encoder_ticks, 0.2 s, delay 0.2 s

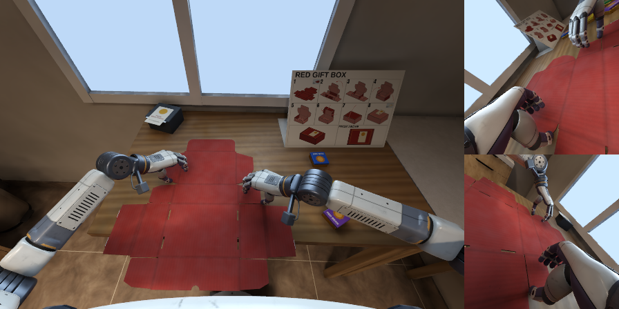R joints 34 51 -64 119 46 -38 7, 437 -77 23, 12 18 -98, 53 82 22, 51, tips 15 13 124, 21 79 126, 4 80 125, -12 81 122, -27 82 109. L joints 14 43 -23 104 66 -52 -27, 525 202 22, 15 -16 -98, -65 73 -22, 50, tips 14 -14 124, 21 -79 126, 4 -80 125, -12 -80 122, -27 -82 109. Torso joints 740. Base. Head 0 50. Camera 127 0 608, 64 0 -77, 0 -100 0
2431,2629,1316,3406,2570,1614,2127,51,15,13,124,21,79,126,4,80,125,-12,81,122,-27,82,109,2209,2539,1781,3237,2794,1454,1744,50,14,-14,124,21,-79,126,4,-80,125,-12,-80,122,-27,-82,109,740,0,0,2048,2048,2616

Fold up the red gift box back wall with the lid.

2434,2631,1317,3409,2570,1616,2131,52,16,13,125,21,80,126,4,80,125,-12,80,122,-27,82,109,2210,2537,1786,3239,2795,1451,1744,51,15,-14,124,21,-80,126,4,-80,125,-12,-80,122,-27,-82,109,780,0,0,2048,2048,2616
